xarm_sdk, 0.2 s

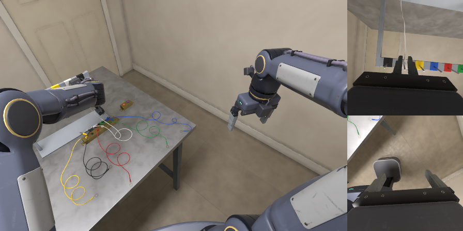R 366 -358 1069, 0 0 -100, 0 -100 0, 110. L 712 213 1059, 77 48 -43, -54 84 -2, 14. Camera 49 -21 1540, 65 -17 -74, -26 -97 0
right.set_servo_cartesian([366.1, -358.1, 1068.8, -179.9, 0.1, 0.0])
right.set_gripper_position(850)
left.set_servo_cartesian([712.5, 213.5, 1058.6, -177.4, 64.7, -145.2])
left.set_gripper_position(106)

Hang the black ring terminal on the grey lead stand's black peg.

right.set_servo_cartesian([366.3, -358.0, 1068.8, -179.9, 0.1, 0.0])
left.set_servo_cartesian([698.7, 206.6, 1060.6, -177.3, 64.8, -145.1])
